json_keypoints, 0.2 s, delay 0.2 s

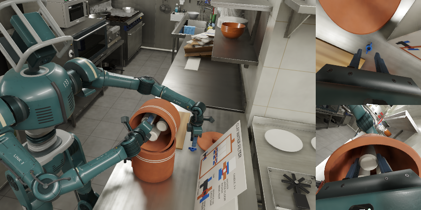R 400 234 284, -27 96 -11, 55 25 80, 48. L 537 490 59, -2 1 -100, 55 -84 -2, 38. Base. Camera 887 -552 919, -42 75 -51, 86 51 4
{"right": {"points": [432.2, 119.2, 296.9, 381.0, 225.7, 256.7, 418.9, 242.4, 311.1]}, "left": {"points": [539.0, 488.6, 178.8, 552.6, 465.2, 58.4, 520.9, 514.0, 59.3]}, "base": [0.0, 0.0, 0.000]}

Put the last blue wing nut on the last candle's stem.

{"right": {"points": [432.2, 119.1, 296.9, 383.5, 226.8, 261.0, 416.2, 241.1, 307.9]}, "left": {"points": [540.1, 488.2, 139.9, 553.9, 464.9, 19.4, 522.2, 513.6, 20.4]}, "base": [-0.2, 0.1, 0.000]}
